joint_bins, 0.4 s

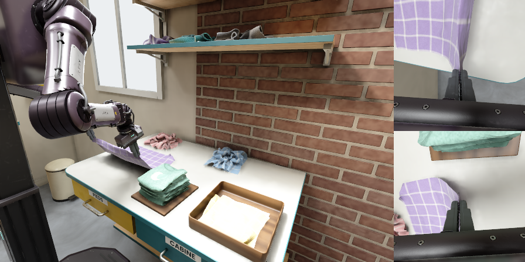R joints -34 34 -24 126 -1 -67 -49, 286 -174 142, 29 0 -96, -96 -1 -29, 2. L joints -26 47 -30 126 -18 -65 -20, 282 183 143, 29 0 -96, -96 -1 -29, 2. Torso joints 942. Base. Camera -239 -855 530, 78 53 -32, 57 -82 1

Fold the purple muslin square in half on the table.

131 143 94 101 161 157 129 4 144 140 66 101 202 151 100 0 128 128 128 128
